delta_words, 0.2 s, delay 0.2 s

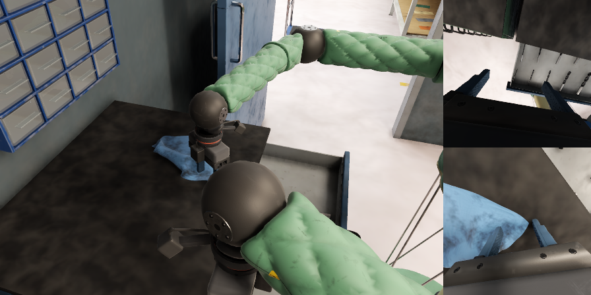R -31 644 679, -1 100 2, 62 2 -78, 62. L 24 482 247, 0 100 0, 29 0 96, 110. Camera 755, 0 63 78, 100 -1 0

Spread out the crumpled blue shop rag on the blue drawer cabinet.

R left 2 down 4 away 2 tipaway 0 close 30 L right 0 tipaway 0
